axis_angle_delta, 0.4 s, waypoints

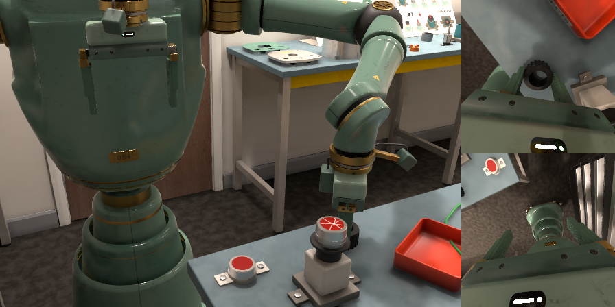R 348 19 239, 0 0 -100, 0 -100 0, 110. L 474 334 21, 0 0 -100, 87 -50 0, 53. Camera 1022 -23 453, -87 26 -42, 28 96 0

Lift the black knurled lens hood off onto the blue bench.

right position: 0.0 0.0 0.0
left position: 0.1 0.0 0.7; rotation: 0.66 0.75 -0.02 0.1; gripper: 6.8
